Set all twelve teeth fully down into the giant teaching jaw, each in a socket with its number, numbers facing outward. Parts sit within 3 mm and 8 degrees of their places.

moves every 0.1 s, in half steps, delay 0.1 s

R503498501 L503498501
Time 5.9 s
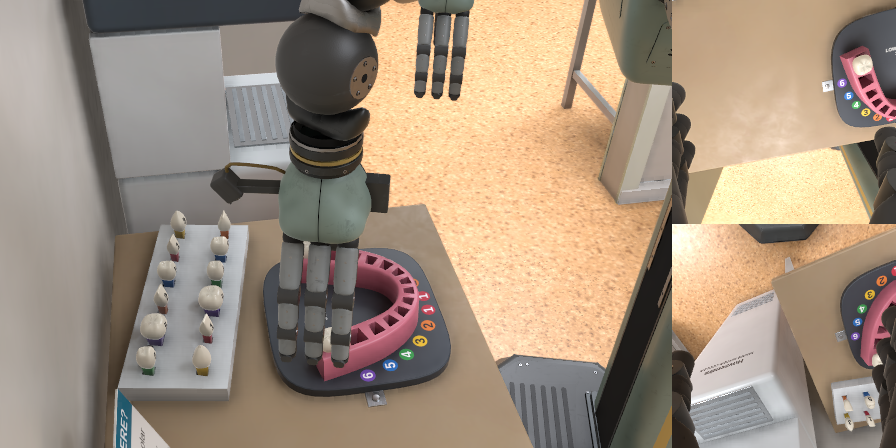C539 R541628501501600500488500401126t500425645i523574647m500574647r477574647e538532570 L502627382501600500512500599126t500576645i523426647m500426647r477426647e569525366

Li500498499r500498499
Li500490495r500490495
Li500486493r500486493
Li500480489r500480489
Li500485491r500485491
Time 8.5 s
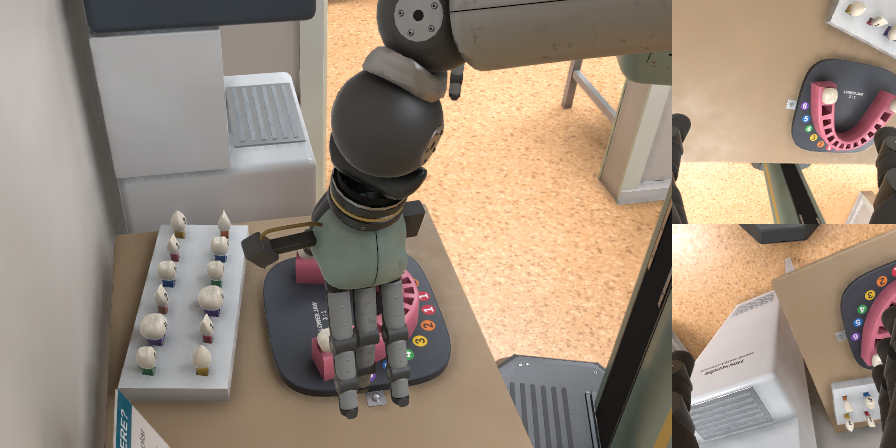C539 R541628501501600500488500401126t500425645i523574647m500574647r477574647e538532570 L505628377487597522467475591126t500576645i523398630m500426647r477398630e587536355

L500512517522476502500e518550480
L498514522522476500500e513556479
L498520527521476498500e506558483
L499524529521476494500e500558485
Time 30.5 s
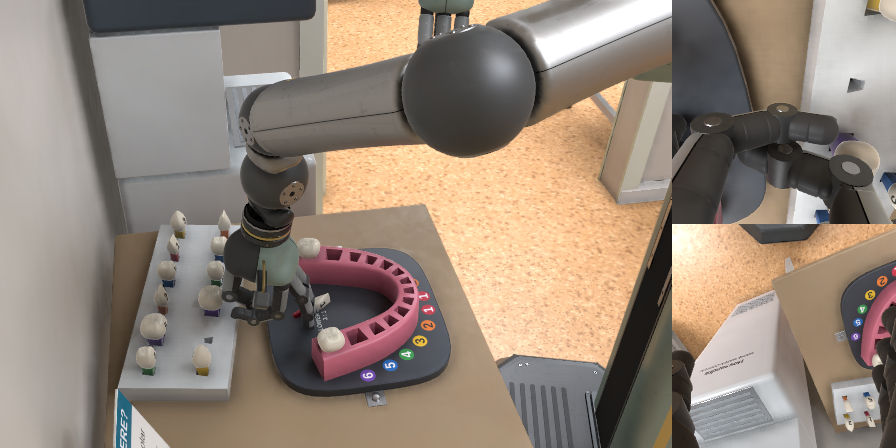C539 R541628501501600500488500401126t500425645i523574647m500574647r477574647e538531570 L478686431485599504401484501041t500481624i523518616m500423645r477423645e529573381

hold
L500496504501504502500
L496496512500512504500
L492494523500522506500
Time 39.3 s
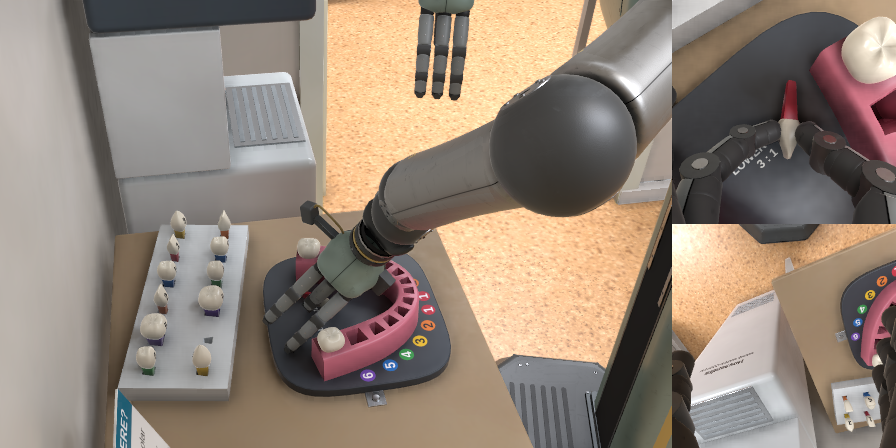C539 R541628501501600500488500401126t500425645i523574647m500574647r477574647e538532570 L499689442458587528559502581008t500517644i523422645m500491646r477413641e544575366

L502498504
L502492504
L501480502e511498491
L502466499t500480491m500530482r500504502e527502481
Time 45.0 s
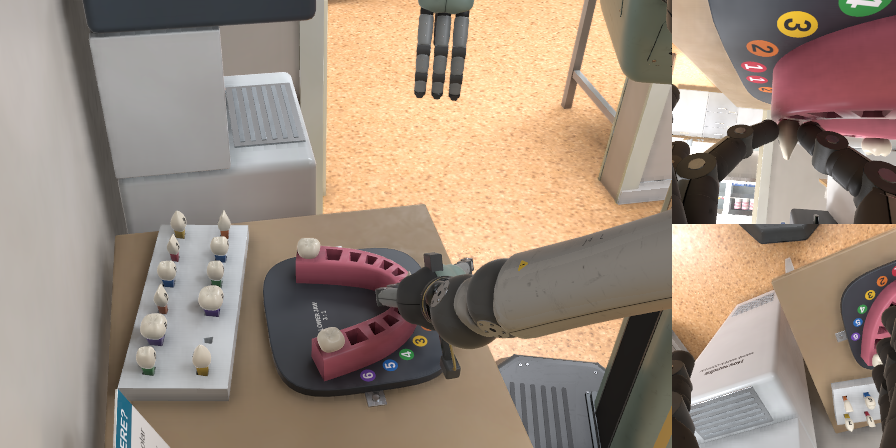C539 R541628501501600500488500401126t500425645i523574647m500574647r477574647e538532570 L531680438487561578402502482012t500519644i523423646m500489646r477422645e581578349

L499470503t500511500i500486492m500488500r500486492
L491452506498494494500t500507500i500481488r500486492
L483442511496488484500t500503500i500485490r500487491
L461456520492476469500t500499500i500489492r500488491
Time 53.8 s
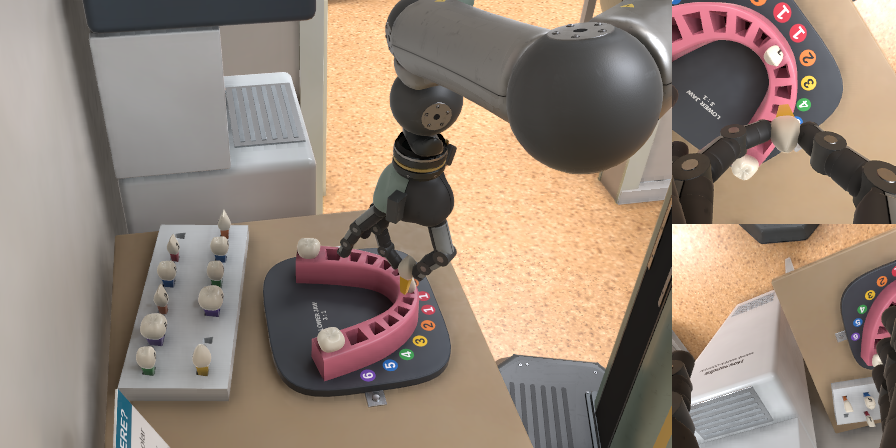C539 R541628501501600500488500401126t500425645i523574647m500574647r477574647e538532570 L527662431500600500582500443015t500517644i523422645m500485646r477421645e545565365

hold
hold
L503508503
L503518503499500498500
L502530504
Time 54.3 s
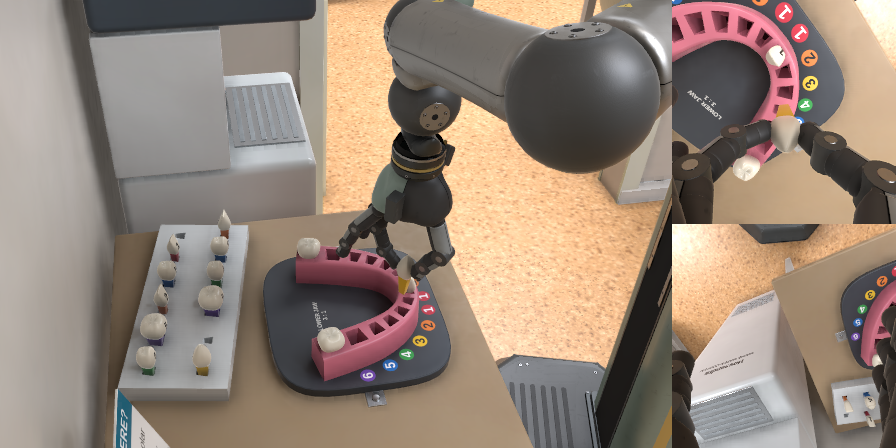C539 R541628501501600500488500401126t500425645i523574647m500574647r477574647e538532570 L527663431500600500582500443015t500517644i523422645m500485646r477421645e545565366

L502538504
L503538501
L503534501
L503530501
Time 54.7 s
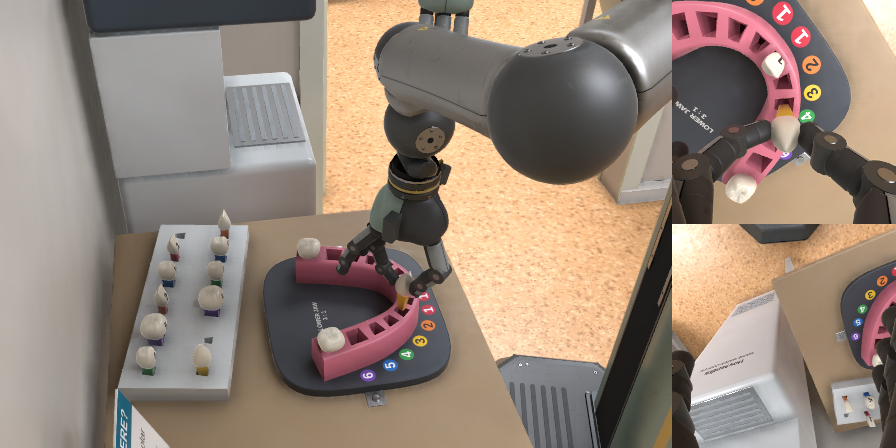C539 R541628501501600500488500401126t500425645i523574647m500574647r477574647e538532570 L527671431501600500582499443015t500517644i523422645m500485646r477421645e543569367

L503526501
L503522501
L503518501
L503514501
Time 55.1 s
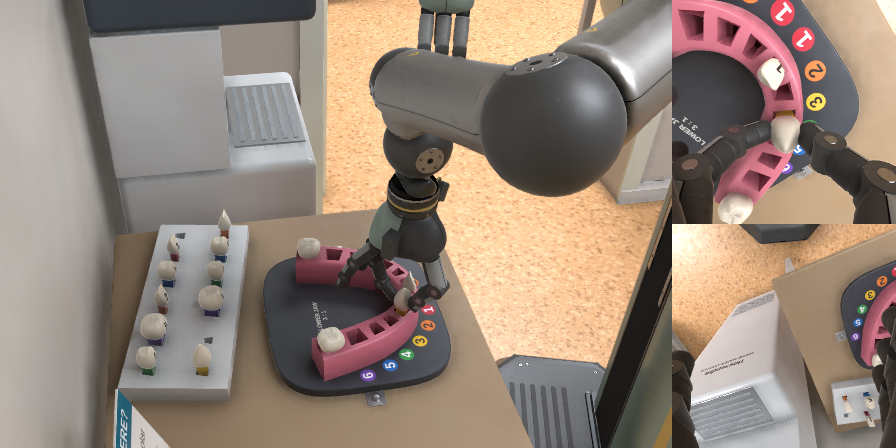C539 R541628501501600500488500401126t500425645i523574647m500574647r477574647e538532570 L527677431501600500582499443015t500517644i523422645m500485646r477421645e542572368

L503508501
L503504501
hold
hold
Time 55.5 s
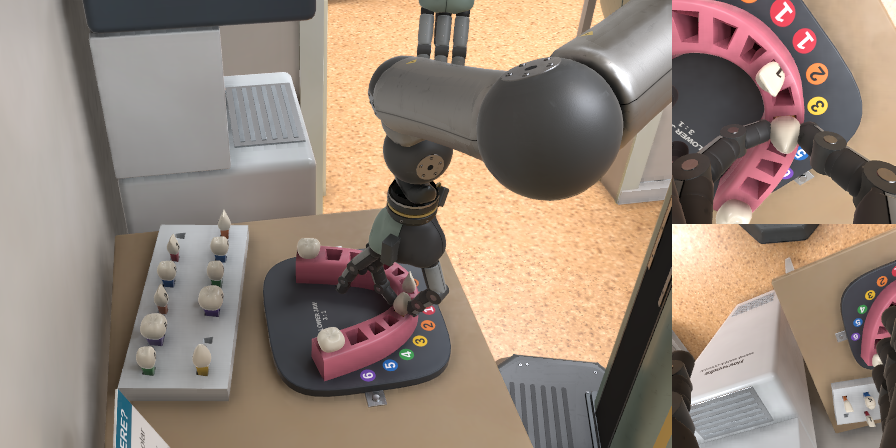C539 R541628501501600500488500401126t500425645i523574647m500574647r477574647e538532570 L527679431501600500582499442015t500517644i523422645m500485646r477421645e542573368

Lt500483493m500526487r500501500
L503502501t500494498m500509497r500501500
L503500501t500501500m500500501r500499500
Lm500499500r500499500
L503498501t500501500
L503496501t500501500m500500499
L503484501t500503500m500498500e499488503
L501470502500502500500t500507500i500492496m500494500r500492496e500480500
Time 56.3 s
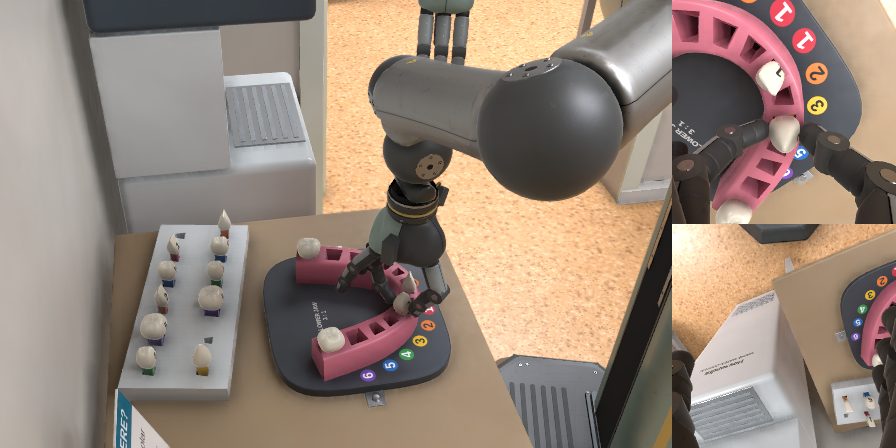C539 R541628501501600500488500401126t500425645i523574647m500574647r477574647e538532570 L527678431501600500582499443020t500520644i523422645m500482646r477421645e542573368

L493454505500510500500i500484491m500494500r500487492
L481448508500522500500t500504501i500483490r500487492
L462462513500544500500i500485490r500488492
L445484518498564501500i500490492r500488491
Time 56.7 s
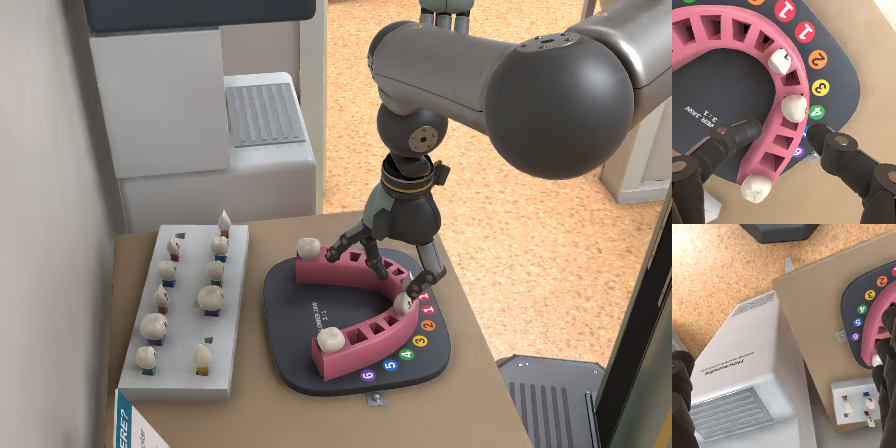C539 R541628501501600500488500401126t500425645i523574647m500574647r477574647e538532570 L523669432501600500574500432031t500525644i523407636m500476646r477409638e542568368

L432494524498580501500i500493495r500491493e461486537
L424498527500590500500r500494495e458480545
L420498526501594502500i500498498
L422498525499594503500
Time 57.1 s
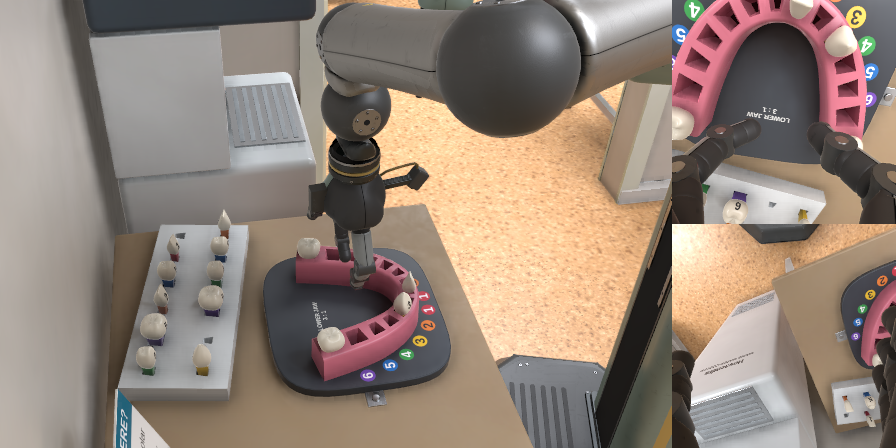C539 R541628501501600500488500401126t500425645i523574647m500574647r477574647e538532570 L507668437501600500520500402032t500526645i523398630m500476646r477398630e534564375

L422498525499596503500
L422498525501594502500e464486554
L422498525501594502500e464484560
L420498526499594503500i500499500e464484566
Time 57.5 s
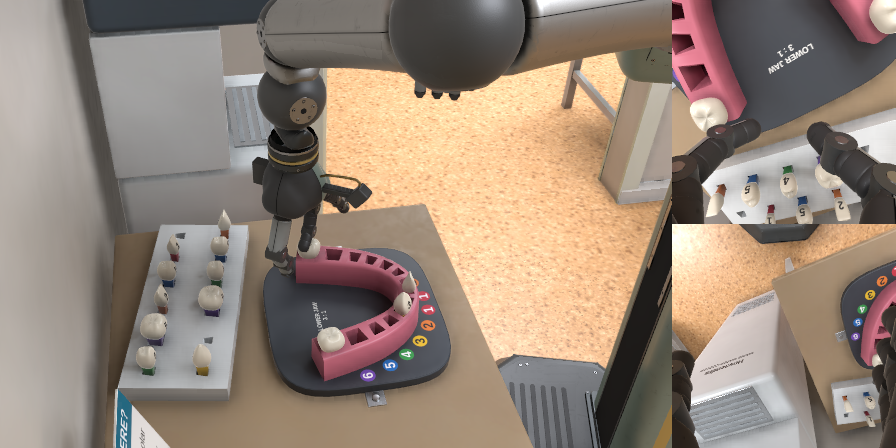C539 R541628501501600500488500401126t500425645i523574647m500574647r477574647e538531570 L489668442501600500451501413032t500526645i523398629m500476646r477398629e526562386

L420502526499594503500
L422506525499592503500
L429514522499584503500e472514563
L441518520499572503500e476524557
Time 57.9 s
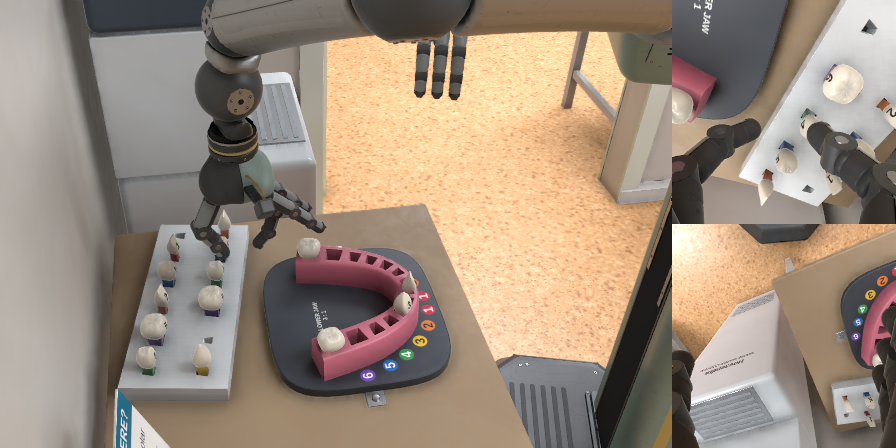C539 R541628501501600500488500401126t500425645i523574647m500574647r477574647e538532570 L471669447500600500406500465032t500526645i523397629m500476646r477398629e519559401

L460514514501552502500
L477508507501532502500
L492502501498514501500e495514513
Le497512508
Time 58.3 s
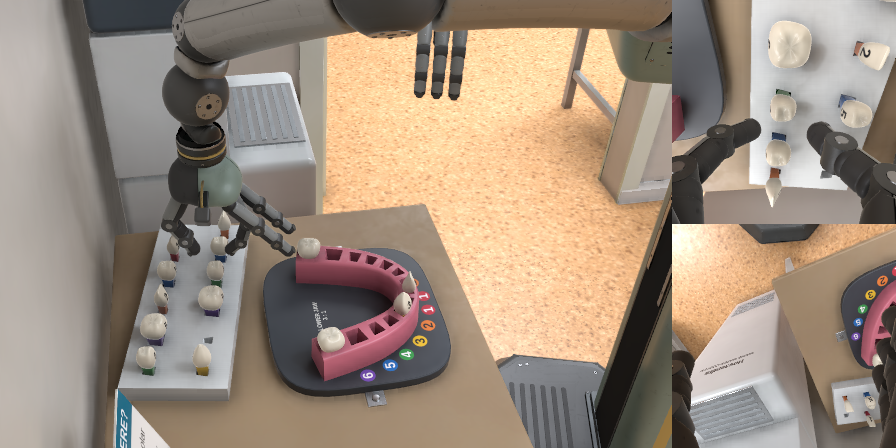C539 R541628501501600500488500401126t500425645i523574647m500574647r477574647e538532570 L463672449500600500400500499032t500526645i523397629m500476646r477398629e515562410

L503500501
L502498504501500502500
hold
hold
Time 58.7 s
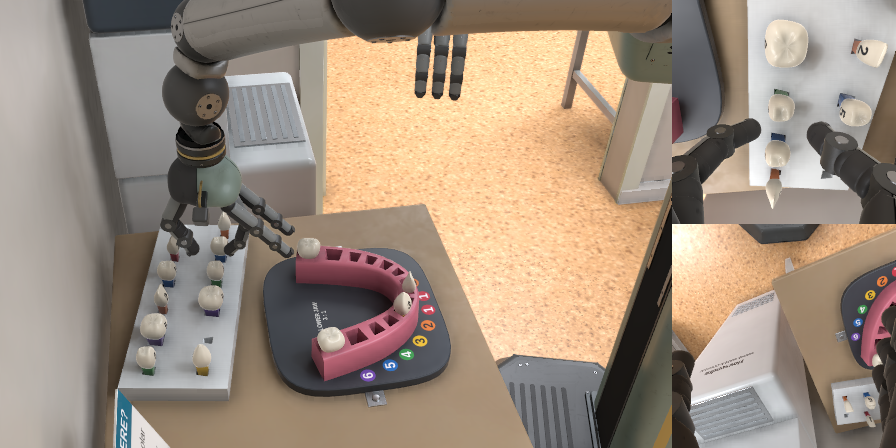C539 R541628501501600500488500401126t500425645i523574647m500574647r477574647e538532570 L463673450500600500400500500032t500526645i523397629m500476646r477398629e515564410

L504508500
L506520498
L506528498500498500500
L504530500
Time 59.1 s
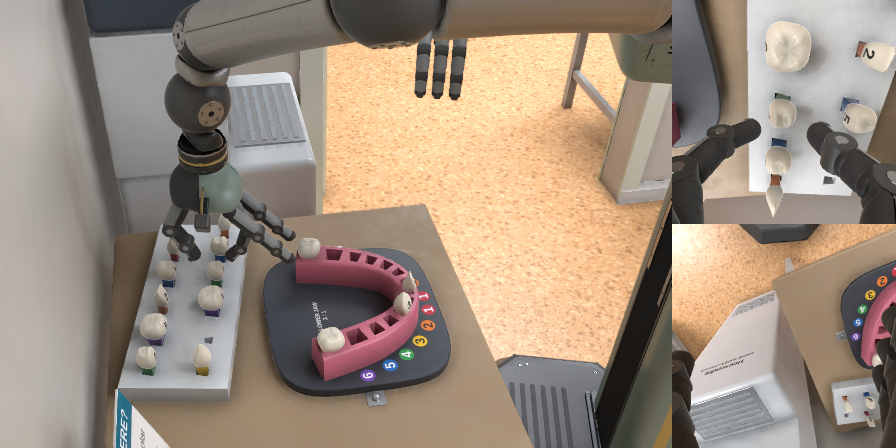C539 R541628501501600500488500401126t500425645i523574647m500574647r477574647e538532570 L463676449500600500400500499032t500526645i523397629m500476646r477398629e515565410

L503526501
L503518501
L503510501
hold
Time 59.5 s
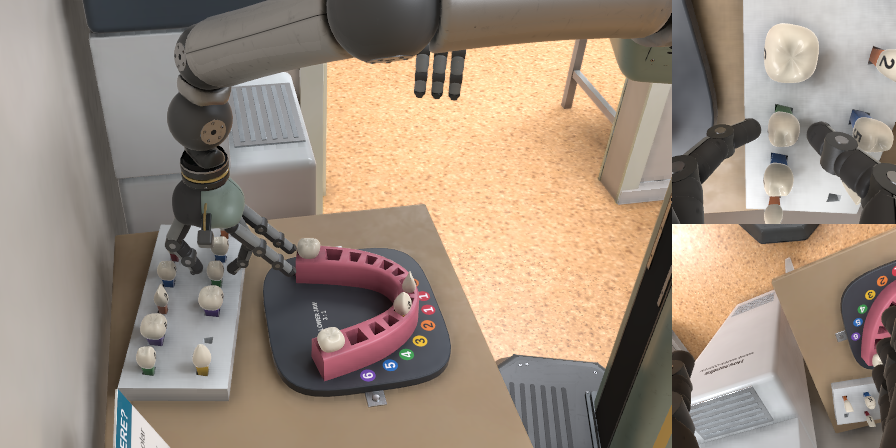C539 R541628501501600500488500401126t500425645i523574647m500574647r477574647e538532570 L463681449500600500400500499032t500526645i523397629m500476646r477398629e515569411

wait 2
L502498499t500496500m500503500
L502500499t500495500m500504500
Lt500495500
Lt500495500m500504500
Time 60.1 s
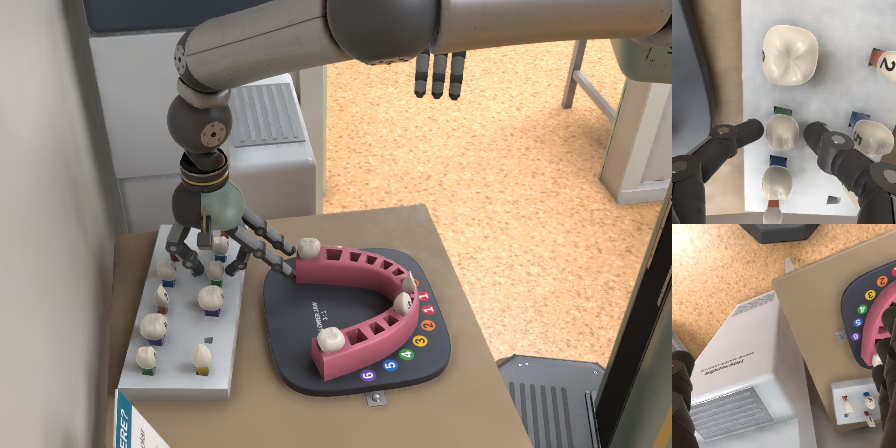C539 R541628501501600500488500401126t500425645i523574647m500574647r477574647e538532570 L463682449500600500400500499026t500523645i523397629m500479646r477398629e515569411

Lt500495500m500504500
Lt500495500m500504500
Lt500499500m500501500
Lt500491497i500502502m500514495r500502501
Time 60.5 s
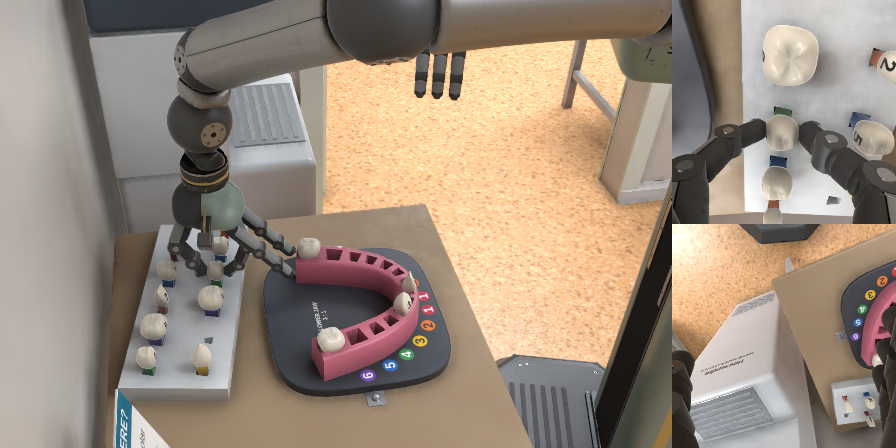C539 R541628501501600500488500401126t500425645i523574647m500574647r477574647e538532570 L463682449500600500400500499020t500519645i523397629m500481647r477398629e515569411

Lt500483492i500505504m500527487r500504504
Lt500477488i500506505m500534481r500506505
Li500506505m500533483r500506505
Lt500477489i500506505m500533482r500506505
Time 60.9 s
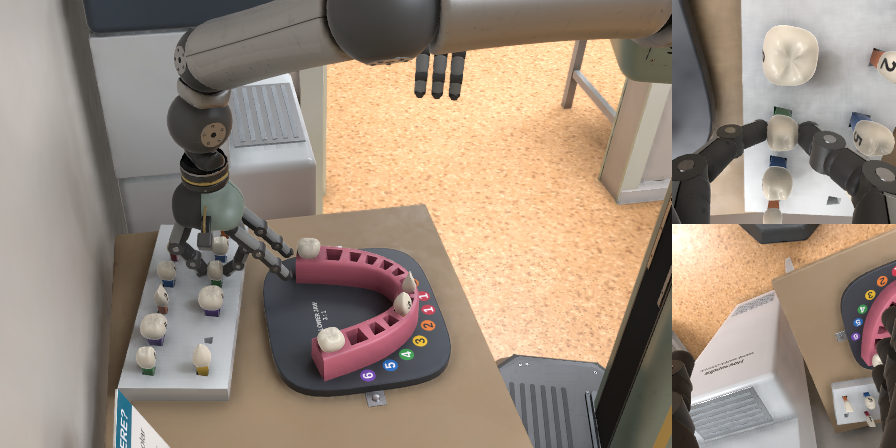C539 R541628501501600500488500401126t500425645i523574647m500574647r477574647e538532570 L463682449500600500400500499016t500517644i523402633m500483646r477402633e515569411

Li500506505m500534482r500506505
Li500507505r500507505
hold
hold
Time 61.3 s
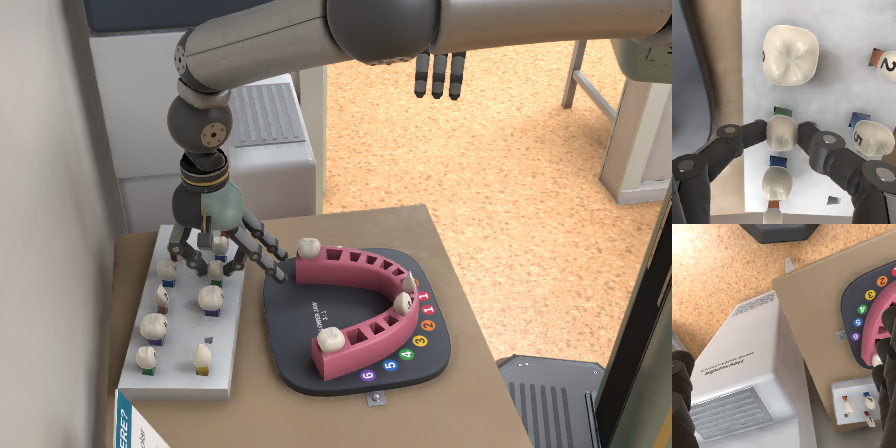C539 R541628501501600500488500401126t500425645i523574647m500574647r477574647e538532570 L463682449500600500400500499016t500517644i523409639m500483646r477410639e515569411

Li500503502r500502501
hold
L504490500r500502501
L504476500r500504502
L503452501
L503426501r500504502
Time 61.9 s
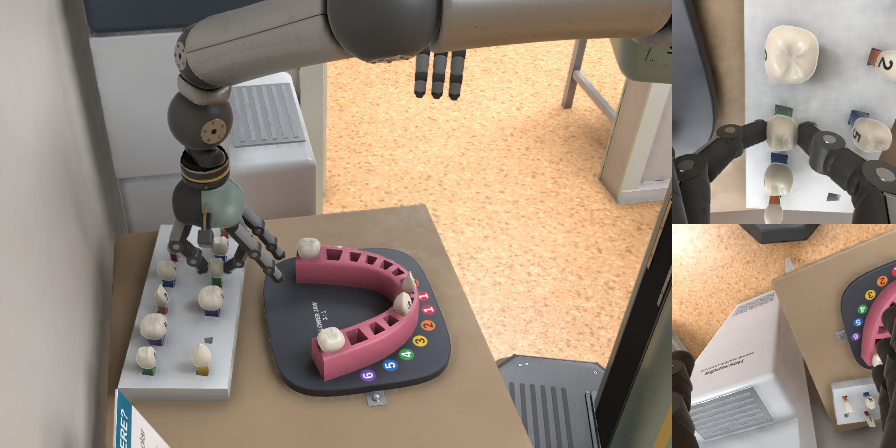C539 R541628501501600500488500401126t500425645i523574647m500574647r477574647e538532570 L463680449500600500400500499016t500517644i523413641m500483646r477414641e515568410

L508418499500502500500r500504502
L521424494500508500500
L542446487499518498500e518458469
L566470477499526498500r500503501e524468453
